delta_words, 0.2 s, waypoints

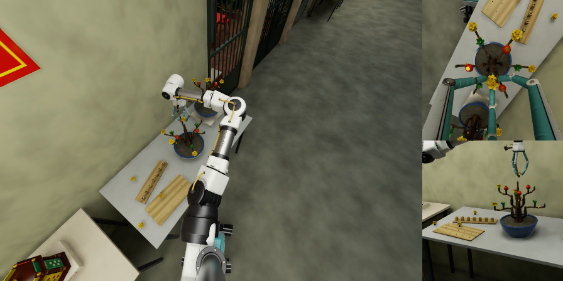R -193 826 691, 0 100 0, -84 0 55, 30, tips 0 -22 199, 19 10 199, -18 9 199. Base. Head -83 58. Camera 1256, 0 85 53, 100 0 0

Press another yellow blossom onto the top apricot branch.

R down 2 away 2 tipaway 0 close 15t500512497i487490495m513490495 B500500500 E500500
